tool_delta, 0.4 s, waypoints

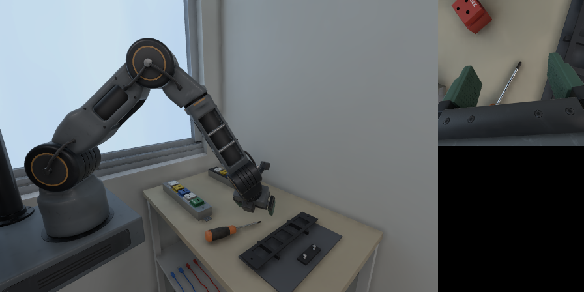R 114 360 595, 29 78 56, 88 1 -47, 94. Base. Camera 438, -1 26 97, 100 2 0

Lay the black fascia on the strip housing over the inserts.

R469593498473501533500 B500500500
